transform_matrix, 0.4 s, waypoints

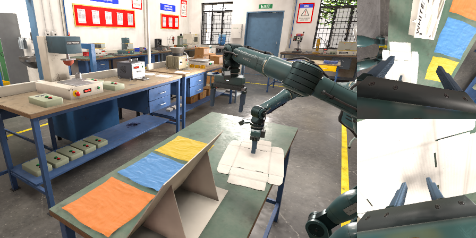R 504 -81 32, 0 0 -100, 17 -99 0, 50. L 556 248 345, 3 4 -100, 100 1 3, 110. Base. Camera 214 1141 621, 50 -80 -33, -84 -54 1
right matrix: 0.986 0.169 0.001 0.504 0.169 -0.986 0.002 -0.081 0.001 -0.002 -1.000 0.032; gripper: 0.050
left matrix: -0.008 0.999 0.032 0.556 0.999 0.007 0.038 0.248 0.037 0.032 -0.999 0.345; gripper: 0.110
base: 0.000 0.000 0.000

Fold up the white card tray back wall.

right matrix: 0.985 0.170 0.004 0.504 0.170 -0.985 0.004 -0.081 0.005 -0.003 -1.000 0.027
left matrix: 0.253 0.967 -0.006 0.537 0.967 -0.253 0.000 0.205 -0.002 -0.006 -1.000 0.337
base: 0.000 0.001 0.000
